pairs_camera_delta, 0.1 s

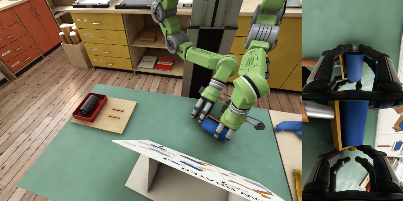R 212 79 687, -41 88 22, -51 -2 -86, 18, tips 18 -17 147, 18 17 147, -18 13 146, -18 -14 146. L 306 131 623, 8 68 73, -70 56 -44, 15, tips 18 22 146, 18 -9 146, -18 -40 146, -18 36 146. Base. Camera 603, -8 -68 -73

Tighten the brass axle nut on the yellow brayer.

R: position x=-1 y=+2 z=-1 rotation rx=+16.1 ry=+10.5 rz=-10.7 grip=-17 thumb thumb_x=+0 thumb_y=+9 thumb_z=-4 index index_x=+0 index_y=-11 index_z=-5 middle middle_x=+0 middle_y=-10 middle_z=-5 ring ring_x=+0 ring_y=+11 ring_z=-5 | L: position x=+0 y=+0 z=+1 rotation rx=+0.2 ry=+0.1 rz=+0.0 grip=-15 thumb thumb_x=+0 thumb_y=-13 thumb_z=-5 index index_x=+0 index_y=+18 index_z=-8 middle middle_x=+0 middle_y=+18 middle_z=-3 ring ring_x=+0 ring_y=-20 ring_z=-4 | base forward=+0 left=+0 turn_left=+0.0
